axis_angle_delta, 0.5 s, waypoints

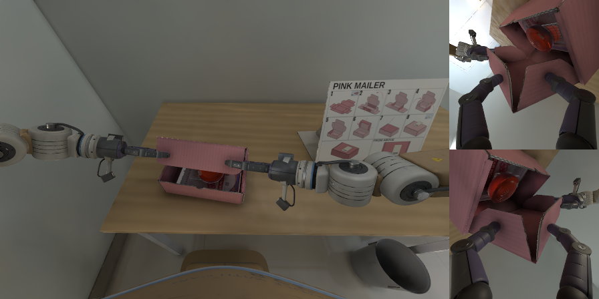R 348 -40 159, 44 82 -37, -47 56 68, 75, tips 0 -46 146, 0 45 147. L 381 176 160, 16 -91 -37, 63 38 -68, 66, tips 0 41 145, 0 -42 147. Base. Head 0 49. Camera 104 1 501, 65 0 -76, 0 -100 0

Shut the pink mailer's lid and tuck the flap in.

right position: -0.7 -0.9 0.5; rotation: 0.50 0.72 0.48 2.1; gripper: 8.0; thumb: 0.0 -0.3 0.1; index: 0.0 0.2 0.0
left position: -0.1 0.2 -0.2; rotation: 0.69 -0.16 0.71 1.9; gripper: 6.7; thumb: 0.0 0.0 0.0; index: 0.0 0.1 0.0
base: 0.0 0.0 0.0
head: 0.1 0.0
